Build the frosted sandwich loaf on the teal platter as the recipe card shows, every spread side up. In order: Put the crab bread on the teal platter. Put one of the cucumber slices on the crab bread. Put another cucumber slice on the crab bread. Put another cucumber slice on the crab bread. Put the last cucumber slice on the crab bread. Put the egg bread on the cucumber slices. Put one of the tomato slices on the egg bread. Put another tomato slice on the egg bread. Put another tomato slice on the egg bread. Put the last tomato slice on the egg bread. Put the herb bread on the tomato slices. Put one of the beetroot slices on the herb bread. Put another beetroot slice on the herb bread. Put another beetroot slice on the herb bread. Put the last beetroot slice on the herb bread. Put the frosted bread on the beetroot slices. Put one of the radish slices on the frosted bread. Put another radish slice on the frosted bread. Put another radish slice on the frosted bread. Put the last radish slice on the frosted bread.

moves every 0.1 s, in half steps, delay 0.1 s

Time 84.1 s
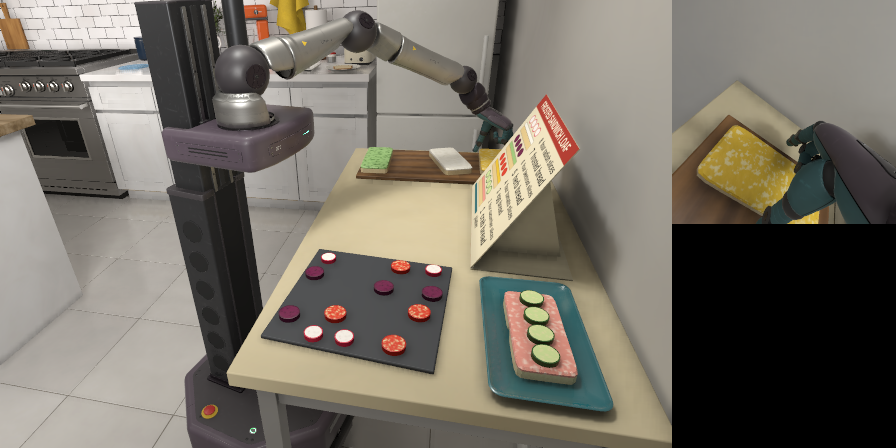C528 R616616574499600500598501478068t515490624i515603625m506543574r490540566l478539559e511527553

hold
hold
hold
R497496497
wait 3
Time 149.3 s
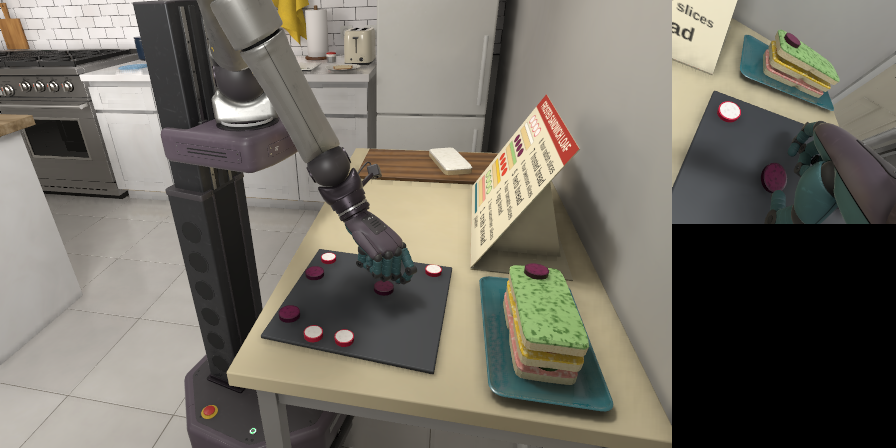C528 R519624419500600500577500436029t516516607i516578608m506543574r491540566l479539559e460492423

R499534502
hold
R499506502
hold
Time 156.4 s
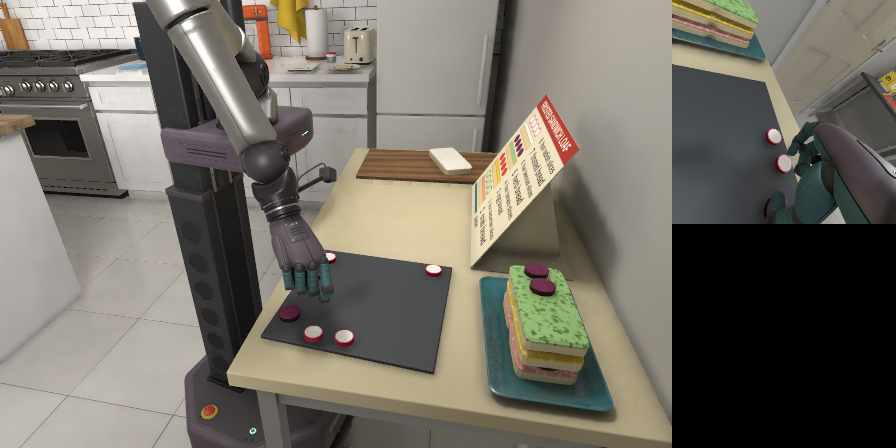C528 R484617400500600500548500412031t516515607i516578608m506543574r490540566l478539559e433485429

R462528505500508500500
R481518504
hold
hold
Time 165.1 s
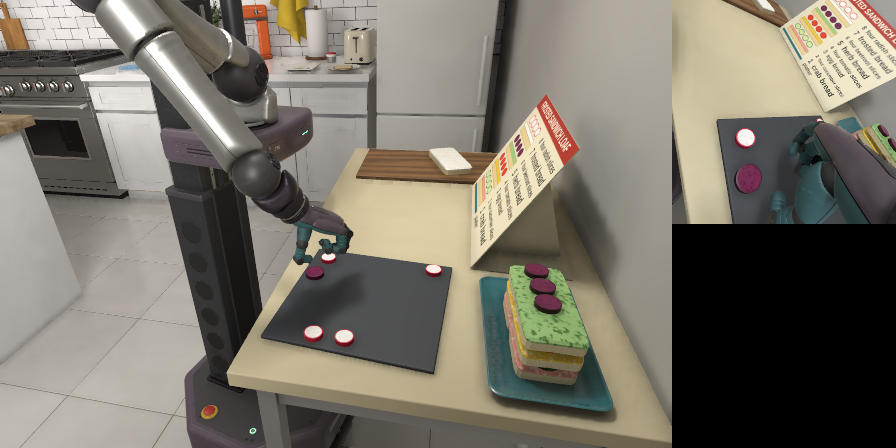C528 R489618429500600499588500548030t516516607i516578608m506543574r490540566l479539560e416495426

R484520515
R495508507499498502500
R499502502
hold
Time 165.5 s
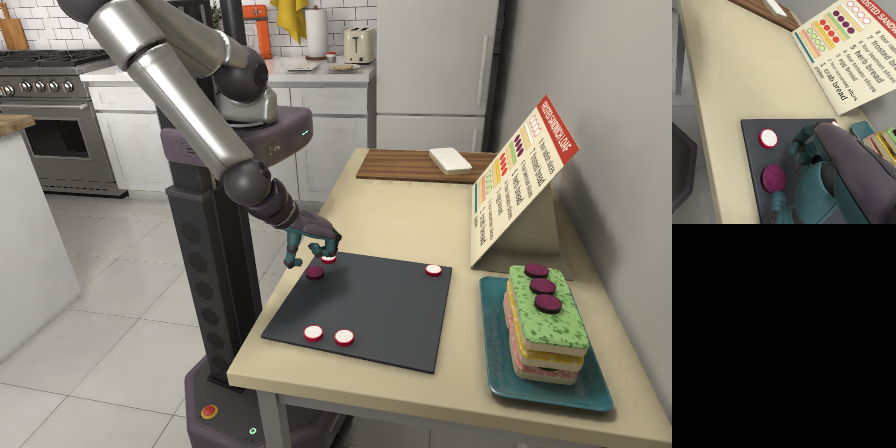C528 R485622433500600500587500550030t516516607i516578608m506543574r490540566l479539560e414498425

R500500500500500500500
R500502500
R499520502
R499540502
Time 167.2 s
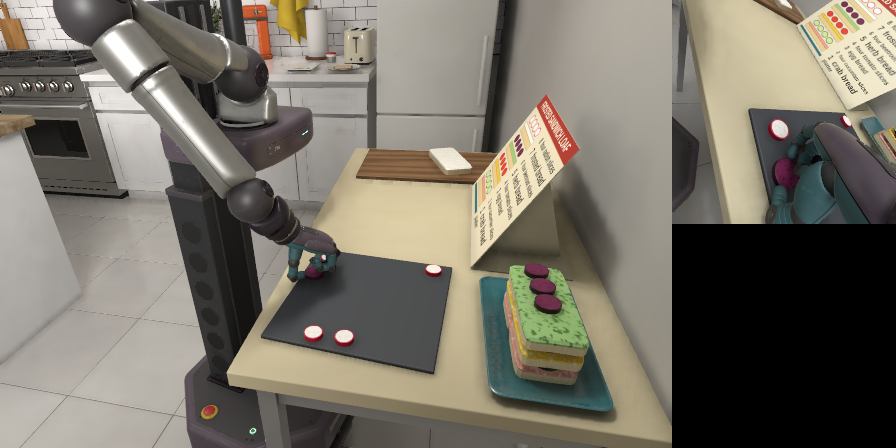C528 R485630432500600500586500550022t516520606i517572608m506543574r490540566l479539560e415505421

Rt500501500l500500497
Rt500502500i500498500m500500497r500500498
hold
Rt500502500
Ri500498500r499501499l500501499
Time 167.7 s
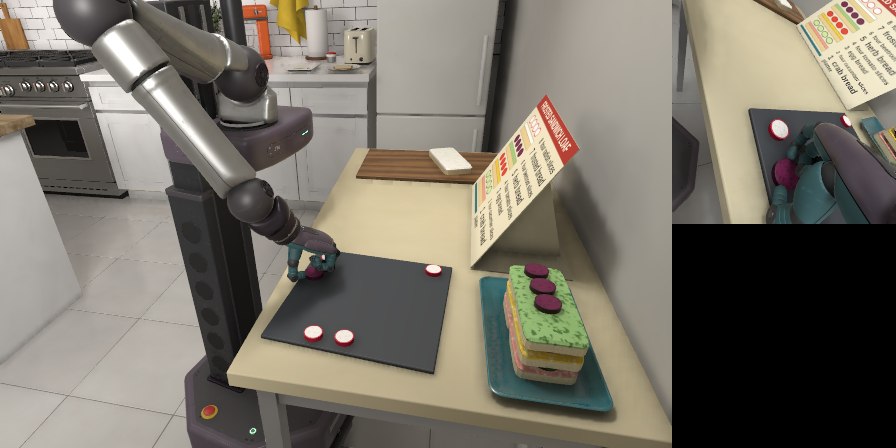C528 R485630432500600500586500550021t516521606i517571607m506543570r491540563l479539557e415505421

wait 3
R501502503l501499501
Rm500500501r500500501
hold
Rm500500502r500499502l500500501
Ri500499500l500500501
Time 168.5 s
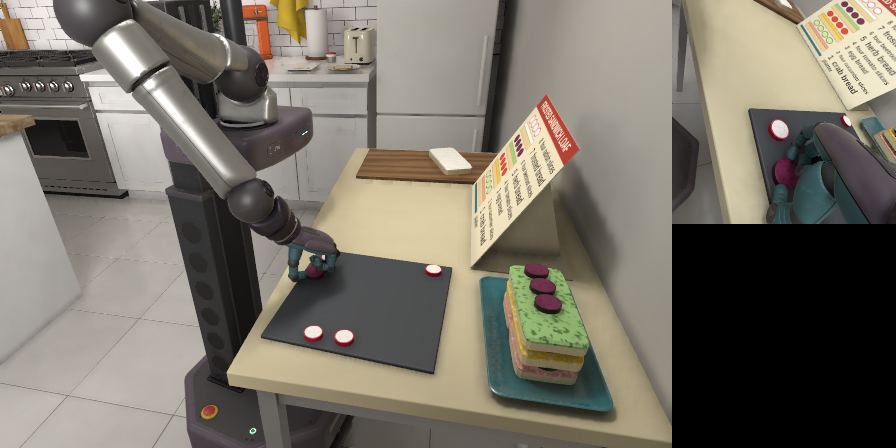C528 R485630432500600500586500550019t516523606i517570607m506543571r490540563l479539557e415505421

Rl500500501
R502488501m500500501r500500501
R503464499
R519440488500502500500l501500501
R543426471500508500500
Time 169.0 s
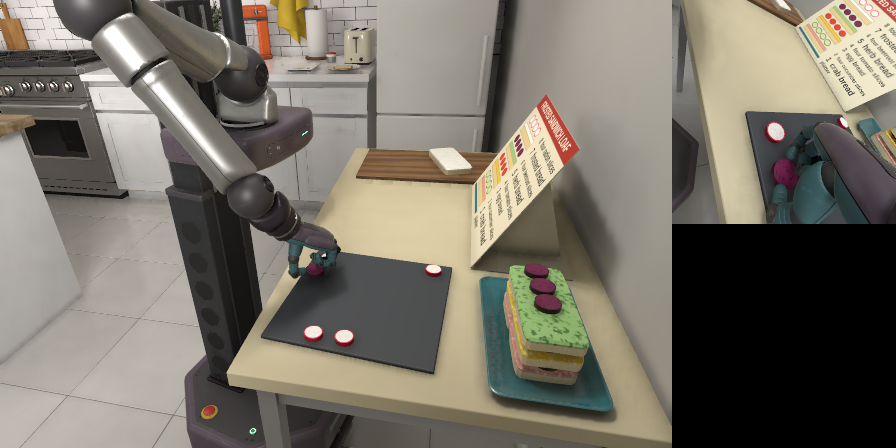C528 R485628432500600500586500550019t516523606i517570608m506543572r490540564l478539558e415503422

R572428452500514500500m500500501
R590440438500518500500
R601454431500522500500
R604464428500524500500
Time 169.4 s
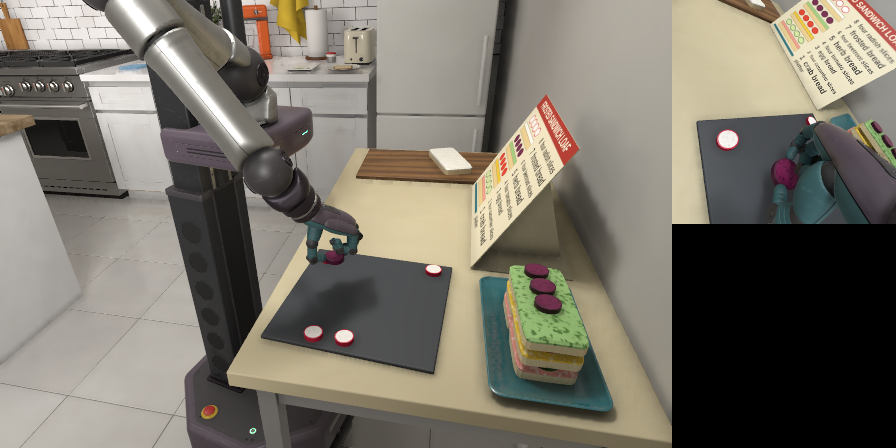C528 R498615423499600500590500543019t516523606i517570608m506543573r490540564l479539558e421494425

R607466427498526499500
R607468427499528497500
R607468427499530497500e584492493
R604468428498530499500e589492497
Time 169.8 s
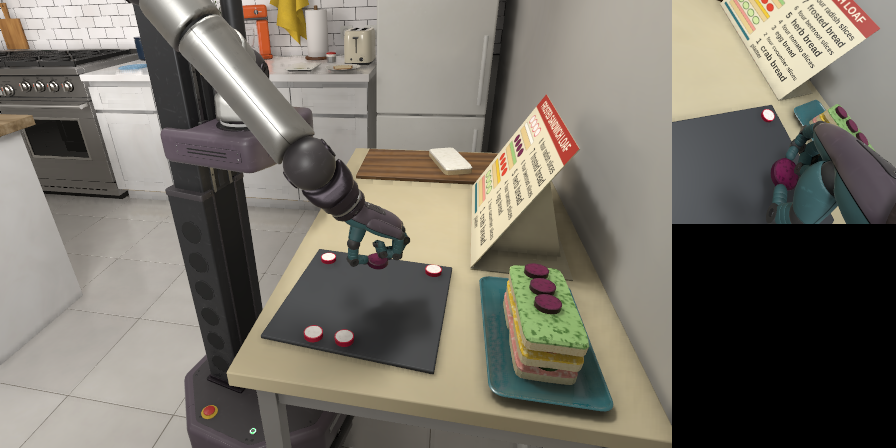C528 R517609409500600500596500527019t516523606i517570608m506543573r490540564l479539558e435493422

R604468428498530499500e591494502
R604468428498530499500e590498504
R605470426498530499500e592504505
R607472427498530499500
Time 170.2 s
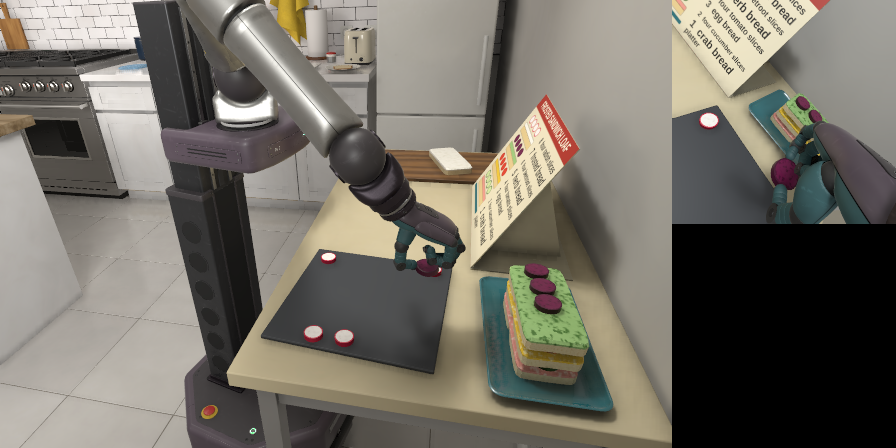C528 R537603396500600500600500508019t516523606i517570608m506543573r490540564l479539558e451492422

R607480427498528499500
R607490427498526499500
R607498427498524499500
R604506428498520499500
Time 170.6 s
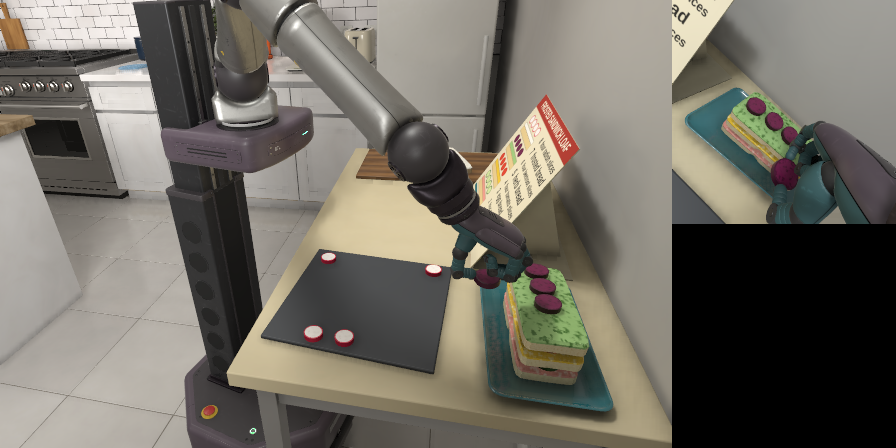C528 R556600382499600500600501491019t516523606i517570608m506543573r490540564l479539558e469495423

R593518435498516499500
R573534448498510499500
R547544466498506499500
R521544484
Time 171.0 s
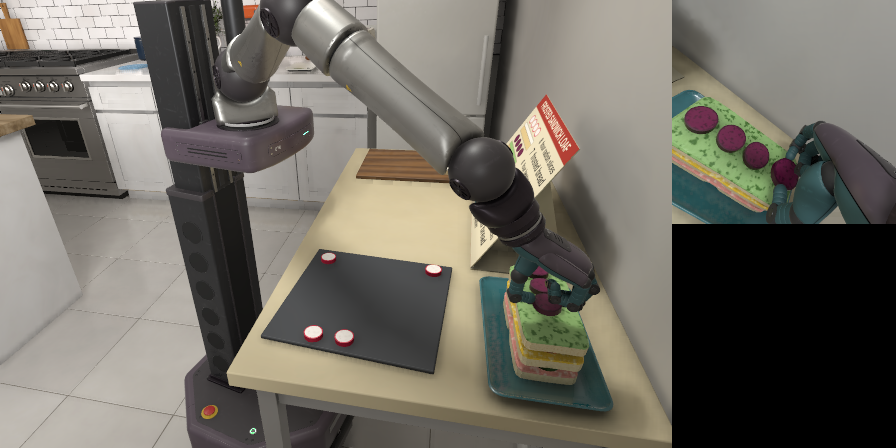C528 R573604371499600500598501482019t516523606i517570608m506543573r490540564l479539558e486507423

R504534495
R498518499
hold
hold
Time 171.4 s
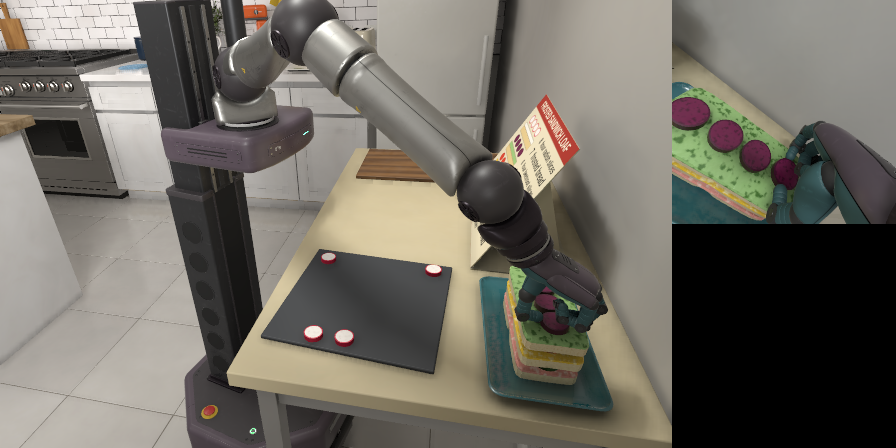C528 R574610369500600500598500481019t516523606i517570608m506543573r490540564l479539558e489514422

hold
hold
hold
R497498503
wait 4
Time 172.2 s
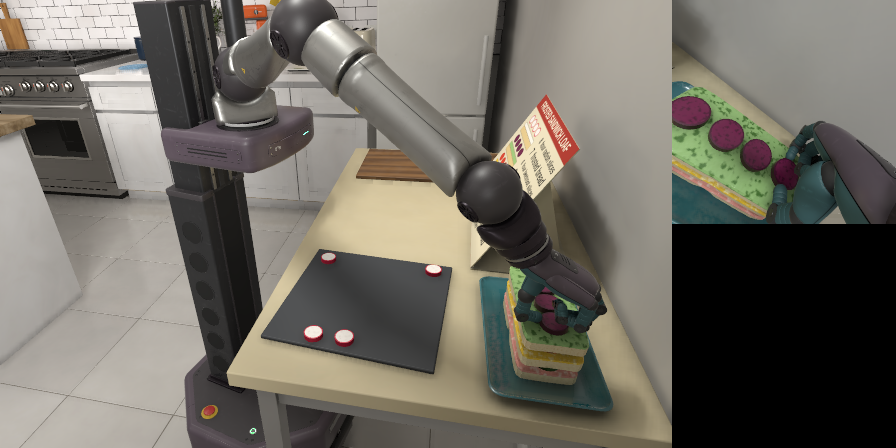C528 R574610369500600500598500481019t516523606i517570608m506543573r490540564l479539558e489514422

R497500501t500498500i500501500r500500501
Rt500495501i499505500m500500501l500500501
Rt499494501i499508500r500500501
R499494502r500500501
R499486502t500497500
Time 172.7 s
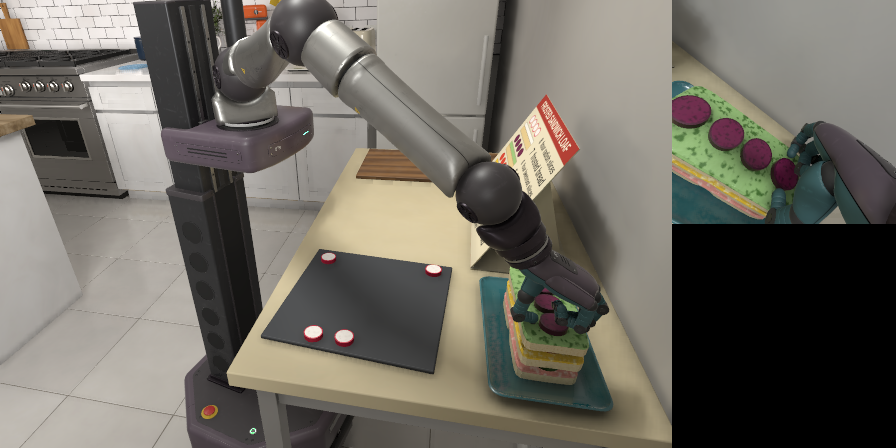C528 R574610369500600500598500481028t516517607i516576608m506543574r490540566l479539559e488515422

R499470502
R497458503
R497464501
hold
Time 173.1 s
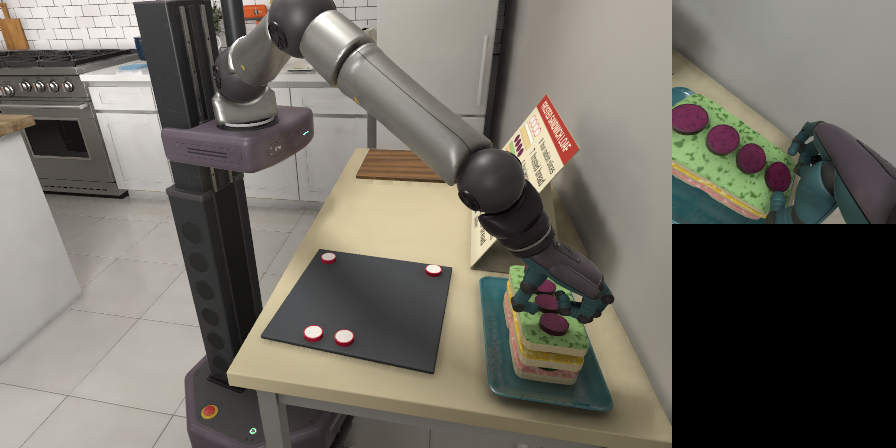C528 R574605369500600500598500481031t516515607i516578608m506543574r490540566l479539559e488512422

R499494502
hold
hold
R484482520t499497505i499505508
R469470542t500492512i499515517
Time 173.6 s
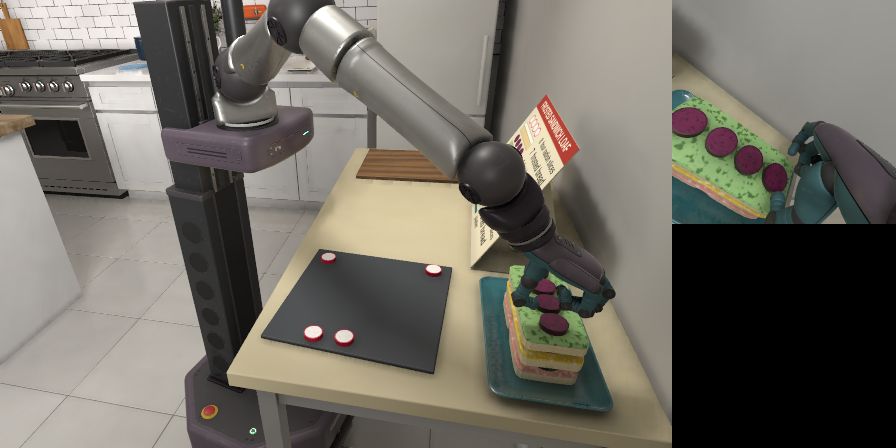C528 R574604369500600500598500481031t516515607i516578608m506543574r490540566l479539559e488510423

R447468572500498500500t500482516i500521515
R432480594t501479511
R423490608502496501500t502485504i501507501
R425496613502496501500t499495500i500502500
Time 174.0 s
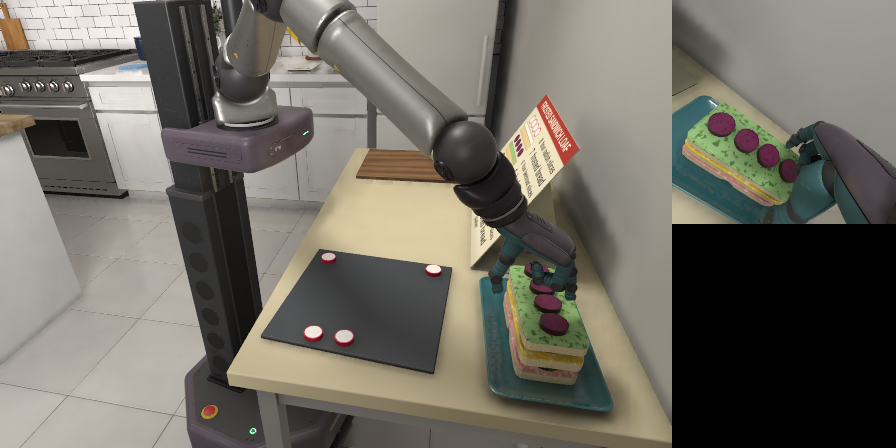C528 R568600377500600499598500482055t516501623i515599625m506543574r490540566l479539559e480498425

R432500618502494501500t498498500
R443500624
R452502627500494500500i500501500
R459504630500494500500
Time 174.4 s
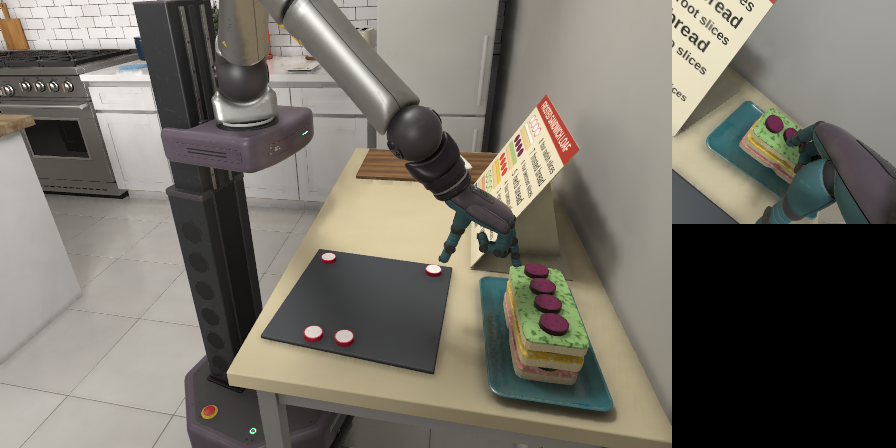C528 R554599401500600500599500484068t515490624i515602625m506543574r490540566l479539559e469486430

R468506631502494501500
R475508634502494501500
R483508635502494501500
R490508635500494500500
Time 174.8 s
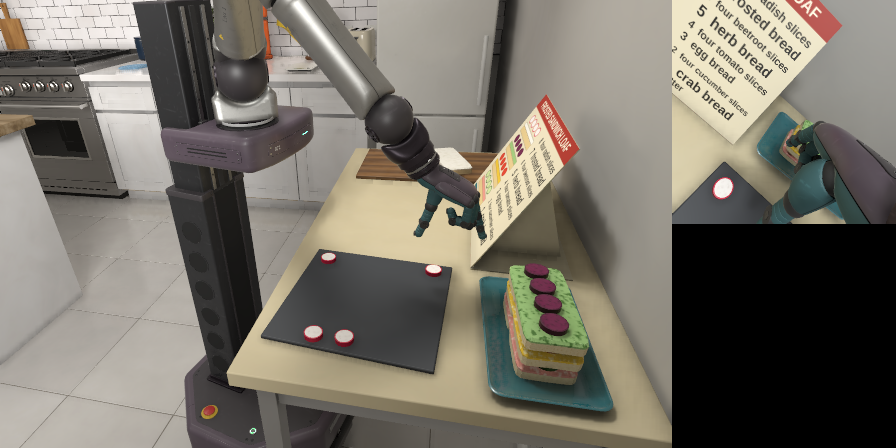C528 R548600424500600500599500488067t515490624i515602625m506543574r490540566l479539559e466480434

R496508635500494500500
R500508635500494500500
R505508634500494500500e554492538
R509508634500494500500e560496540
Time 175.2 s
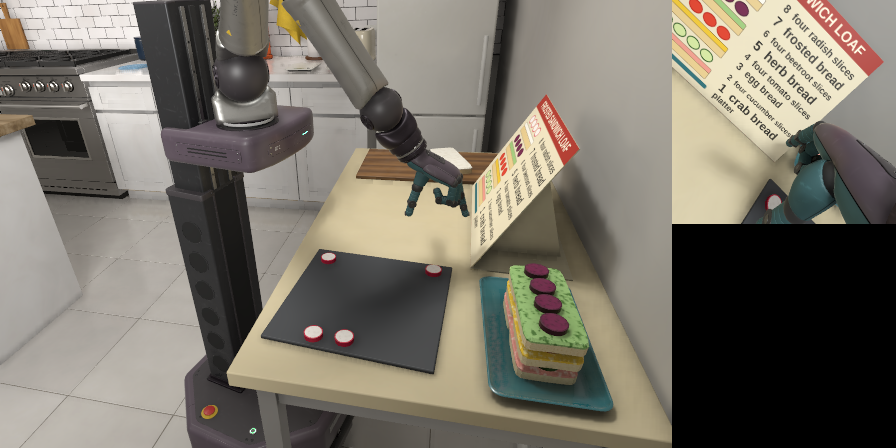C528 R547602449500600500600500492067t515491624i515602625m506543574r490540566l479539559e472477440

R512508633500494500500
R516508632500492500500
R519506631500492500500
R523508633
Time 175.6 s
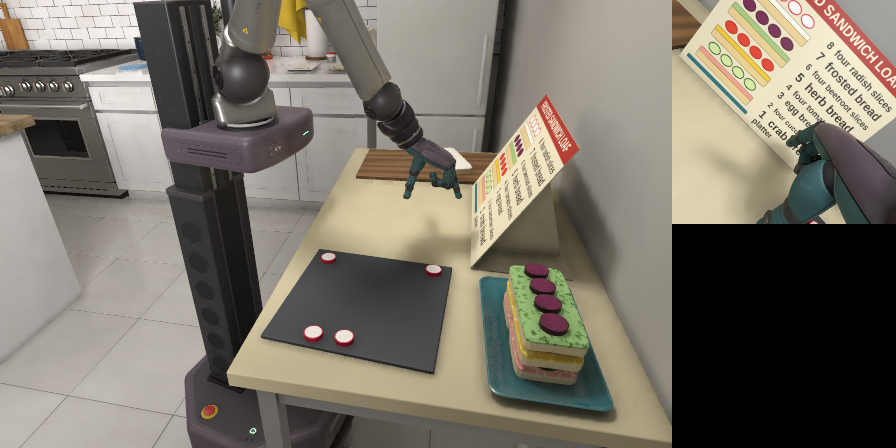C528 R550604470500600499600500495067t515490624i515602625m506543574r490540566l479539559e484476448

R525508631502494501500e573510566
R528508630502494501500e571516567
R528506628500492500500e565518572
R530506629e562518579
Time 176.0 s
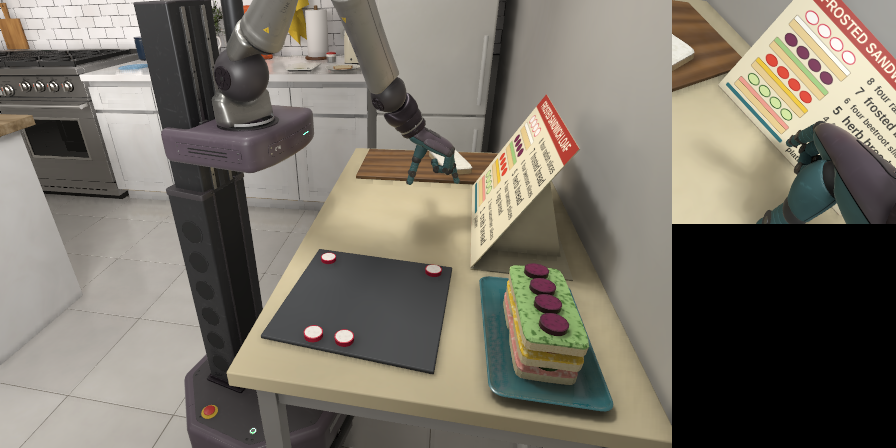C528 R555605497499600500600501500067t515490624i515602625m506543574r490540566l479539559e497478461

R532506630500494500500
R535506629501494498500
R536506627501494498500
R538506626501494498500e548532578
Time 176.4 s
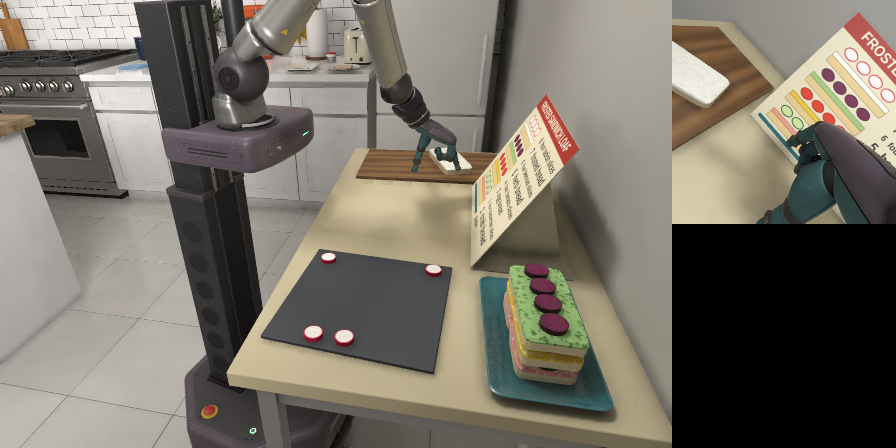C528 R561607521499600500600501503067t515490624i515602625m506543574r490540566l479539559e508481476

R538506626500494500500e544538576
R541506624
R541508624500496500500
R543506625501496498500
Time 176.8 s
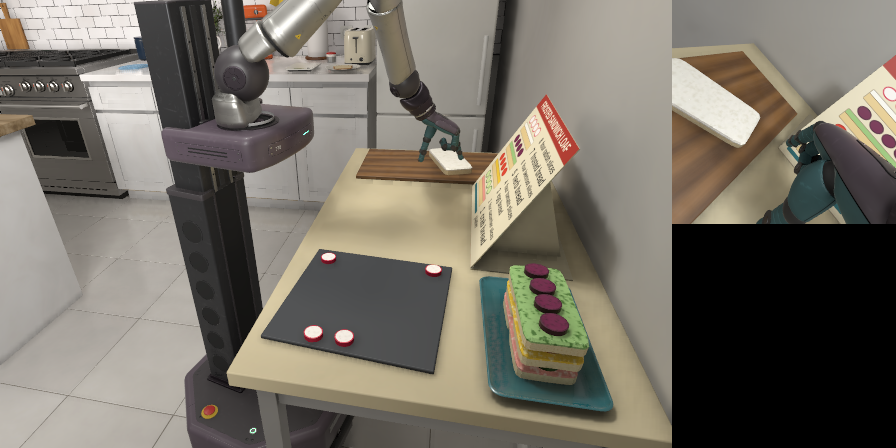C528 R569608544499600499600501507067t515490624i515602625m506543574r490540566l479539559e516487490

R543508623501494498500
R543510619
R538516604
R531520589502498501500
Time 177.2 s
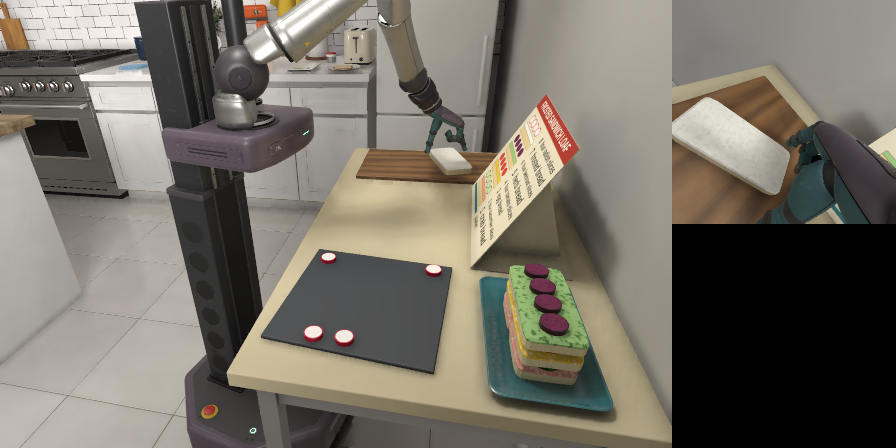C528 R577610566500600499600500510067t515490624i515602625m506543574r490540566l479539559e522497504

R522524562
R513524539501498498500
R504516517
R500508506
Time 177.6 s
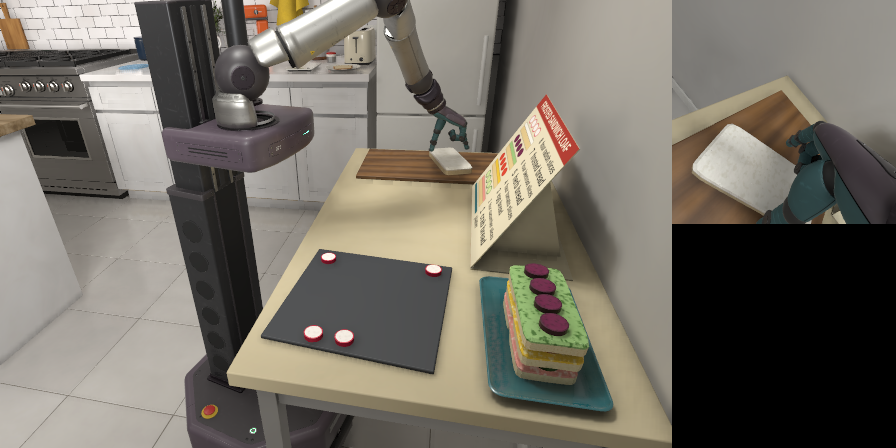C528 R582615579499600500599501511067t515490624i515602625m506543574r490540566l479539559e525506512

hold
R498498499
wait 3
R497498497
R497496497
hold
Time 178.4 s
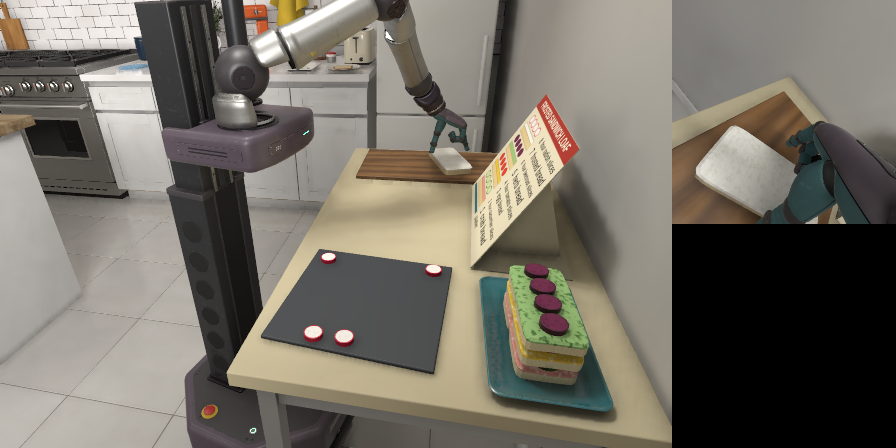C528 R583616580500600500599500511067t515490624i515602625m506543574r490540566l479539559e526507513

hold
hold
R496514499
R497528497500502500500
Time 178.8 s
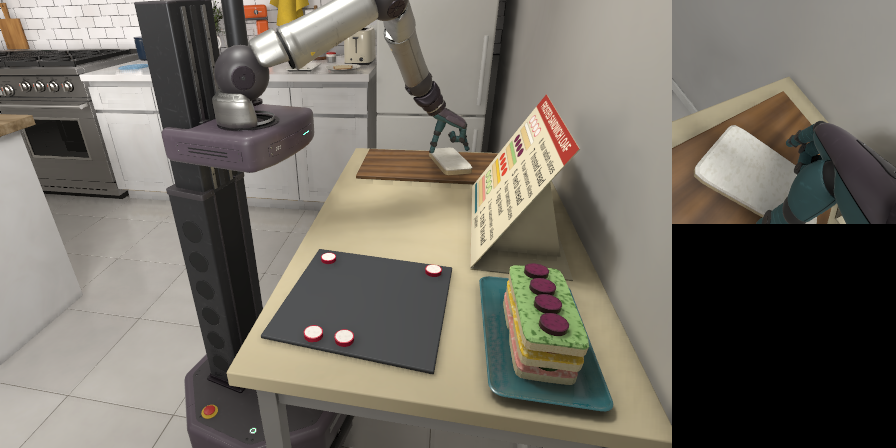C528 R583616580500600500599500511067t515490624i515602625m506543574r490540566l479539559e525507513

R497540497
R498538499
R498528499
R498518499
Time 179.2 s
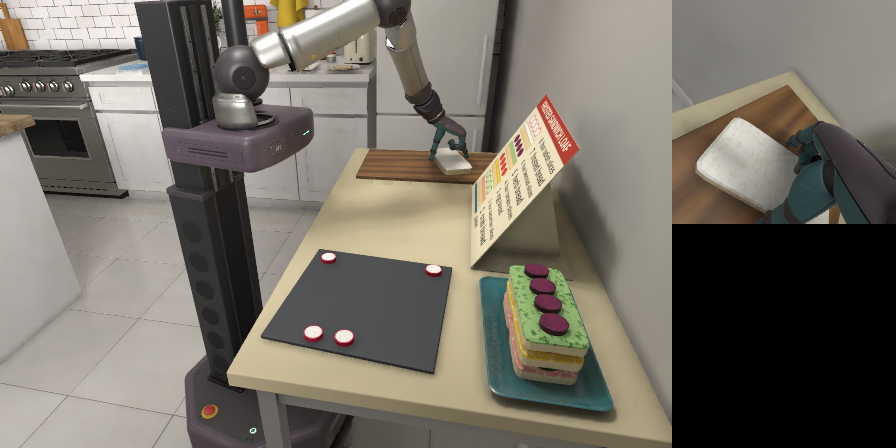C528 R583623580500600499600500510067t515490624i515602625m506543574r490540566l479539559e527510515

R498508499
hold
hold
hold
